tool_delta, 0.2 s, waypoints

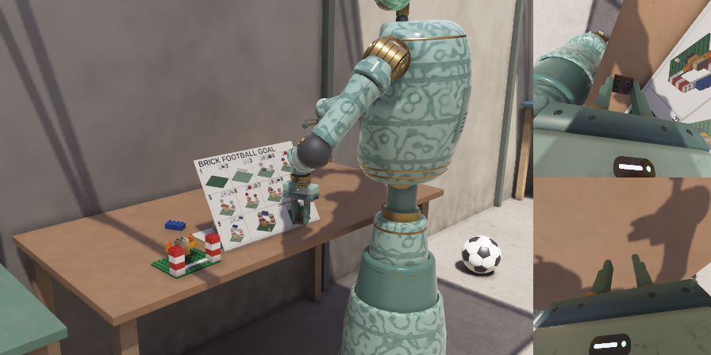R 245 585 2357, 0 100 -1, 7 1 100, 34. L 104 631 1691, 0 100 -1, -83 0 56, 31. Base. Camera 692, 0 28 96, 100 1 0

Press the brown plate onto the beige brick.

R500500500500500500500 L500500500500500500491 B525536498
